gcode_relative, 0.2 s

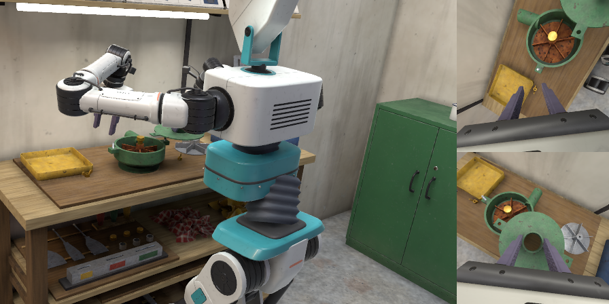R 469 -83 170, 42 13 -90, 28 -96 -1, 56. L 531 196 184, 26 -1 -97, -86 -46 -23, 48. Base. Camera -802 1047 708, 63 -70 -34, -71 -70 12

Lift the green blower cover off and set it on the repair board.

T1 G91 G1 X-26.7 Y-47.3 Z-0.5 A0.0 B0.0 C0.0 S45.7
T2 G91 G1 X1.5 Y-24.0 Z-0.2 A4.5 B2.9 C-20.3 S48.1
